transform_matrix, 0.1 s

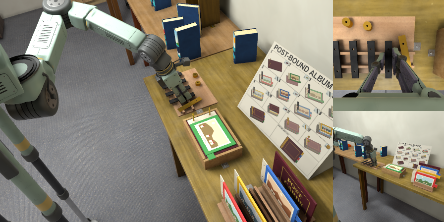R 683 -36 32, 31 -7 -95, -24 -97 0, 18. Camera 281 -781 817, 28 65 -71, 84 -53 -15
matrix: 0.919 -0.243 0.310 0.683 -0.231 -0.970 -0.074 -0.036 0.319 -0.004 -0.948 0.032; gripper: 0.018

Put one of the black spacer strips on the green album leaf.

gripper: 0.000
